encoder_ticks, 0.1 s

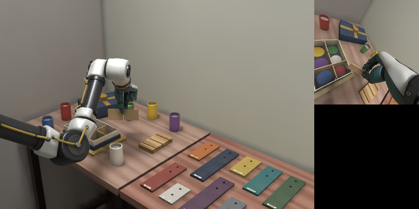R joints 41 39 92 43 -89 -4, 578 -446 138, 0 0 -100, 99 11 0, 0, tips 15 39 124, 23 52 126, 6 52 125, -10 42 56, -22 41 51. Torso joints 249. Base. Camera -662 -854 758, 89 20 -42, 22 -98 0
2517,2497,3090,2535,1040,2001,0,15,39,124,23,52,126,6,52,125,-10,42,56,-22,41,51,249,0,0,2048

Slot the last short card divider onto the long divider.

2527,2470,3107,2577,1008,1924,0,16,48,121,22,46,124,5,49,123,-10,42,56,-21,41,51,249,0,0,2048
